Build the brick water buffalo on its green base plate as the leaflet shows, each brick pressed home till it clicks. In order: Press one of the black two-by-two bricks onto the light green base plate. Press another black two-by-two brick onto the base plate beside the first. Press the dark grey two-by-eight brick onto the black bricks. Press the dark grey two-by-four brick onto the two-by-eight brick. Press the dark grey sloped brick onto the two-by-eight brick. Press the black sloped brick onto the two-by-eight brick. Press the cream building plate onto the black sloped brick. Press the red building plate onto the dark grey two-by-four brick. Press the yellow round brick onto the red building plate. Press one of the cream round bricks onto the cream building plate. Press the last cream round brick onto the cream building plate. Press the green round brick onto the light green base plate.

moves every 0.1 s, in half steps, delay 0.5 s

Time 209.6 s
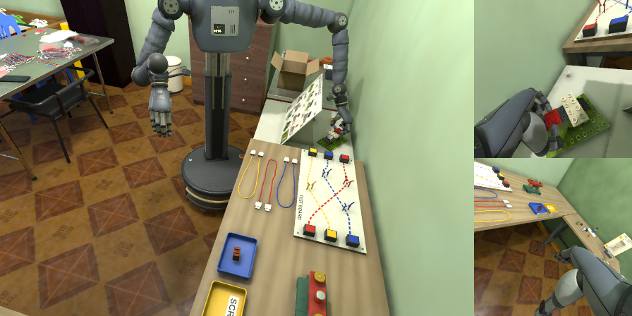C542 R441643456500600500517500402096t515488623i521606624m504606625r487607622l472604602e398635537 L647694530485599494438496578016t517474606i517432607m507455563r489457556l478458551e626577589

L500502500t500497499i501503499
Lt500501500i500499500
Lt500503500i500498500
Lt500504501i500496500
Lt500504500i500496500
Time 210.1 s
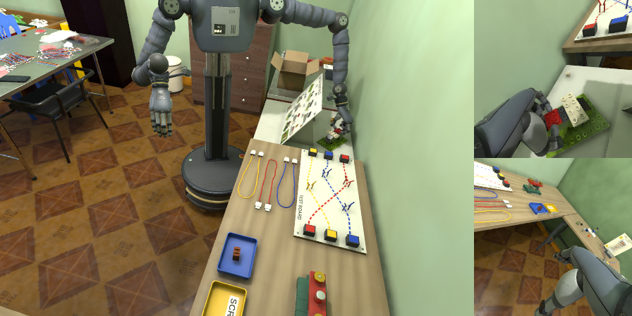C542 R441643456500600500517500402096t515488623i521606624m504606625r487607622l472604602e398635537 L647693530485599494438495578016t517474606i517432608m507455563r489457556l478458551e626576589

Lm500501502r500501502l500501501
Li499498500m500501506r500501504l501502504
Ll501503504
Lm500500506r500501506l501501505
Lm500500506r500500504
Lr500499503l501500502
